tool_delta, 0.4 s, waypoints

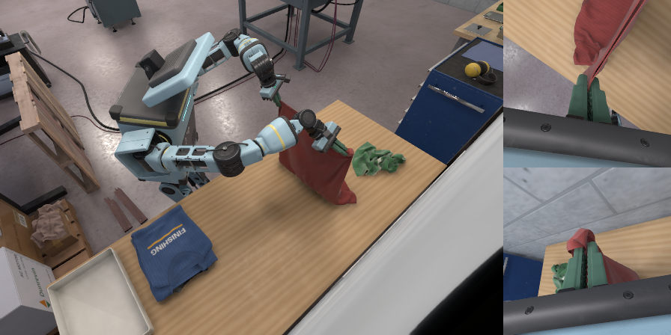R 336 758 641, 79 53 -30, -55 42 -72, 4. L 101 755 935, 38 92 5, -50 25 -83, 3. Base. Camera 1207, -2 80 60, 100 3 0

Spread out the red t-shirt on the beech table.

R485538503499498500496 L485534517501498501497 B500500500
